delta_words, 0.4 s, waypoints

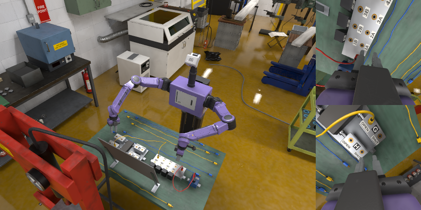R -346 1271 1170, -8 98 -18, -86 -16 -49, 26. L 183 1284 913, -12 99 -6, 28 9 96, 26. Base. Camera 2244, 1 64 77, 100 -2 0

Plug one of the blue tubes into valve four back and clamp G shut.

R left 13 down 18 away 60 tipaway 20 ccw 12 tipleft 14 L right 82 down 2 near 40 tipnear 7 cw 6 tipright 22 B500500500
